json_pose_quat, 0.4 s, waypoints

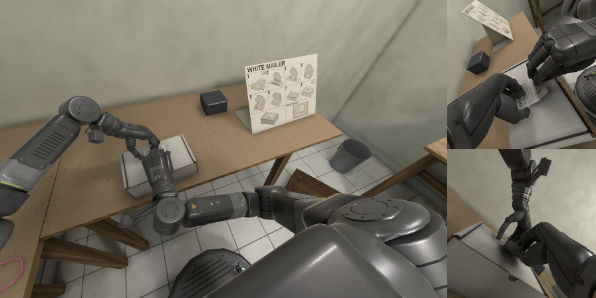R 476 4 890, 75 -14 -65, 66 5 75, 0, tips 15 42 123, 22 53 124, 4 53 125, -12 49 121, -27 51 109. L 535 30 873, -14 4 -99, -10 99 5, 29, tips 15 -25 125, 21 -69 125, 4 -69 125, -13 -70 122, -28 -72 110. Base. Head -27 46. Camera 99 -37 1339, 56 -32 -77, -46 -89 3
{"right": {"position": [0.476, 0.004, 0.890], "rotation": [0.345, 0.646, 0.637, 0.241], "gripper": 0.000, "thumb": [0.015, 0.042, 0.123], "index": [0.022, 0.053, 0.124], "middle": [0.004, 0.053, 0.125], "ring": [-0.012, 0.049, 0.121], "little": [-0.027, 0.051, 0.109]}, "left": {"position": [0.535, 0.030, 0.873], "rotation": [0.071, 0.051, -0.996, -0.022], "gripper": 0.029, "thumb": [0.015, -0.025, 0.125], "index": [0.021, -0.069, 0.125], "middle": [0.004, -0.069, 0.125], "ring": [-0.013, -0.070, 0.122], "little": [-0.028, -0.072, 0.110]}, "base": [0.000, 0.000, 0.000], "head": [-0.478, 0.811]}

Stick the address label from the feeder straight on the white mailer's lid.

{"right": {"rotation": [0.345, 0.645, 0.638, 0.242], "thumb": [0.016, 0.052, 0.120], "index": [0.020, 0.044, 0.120], "middle": [0.005, 0.049, 0.123]}, "left": {"position": [0.535, 0.033, 0.861], "rotation": [0.070, 0.051, -0.996, -0.021], "thumb": [0.015, -0.025, 0.124], "middle": [0.004, -0.070, 0.125]}}
